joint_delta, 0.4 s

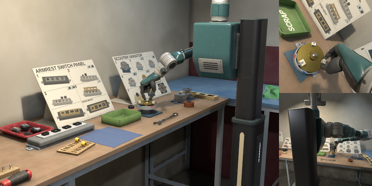R joints 77 59 -101 120 40 -51 49, 495 -138 76, 5 -9 -99, 88 47 0, 3, tips 16 34 124, 16 61 125, 7 44 64, -10 43 57, -21 41 52. Torso joints 726. Base. Camera -605 1492 515, 57 -80 -21, -82 -58 0

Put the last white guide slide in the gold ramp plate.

R501500500500502499499501t500499500i500501500m500500501r500500500l500500500 B500500500
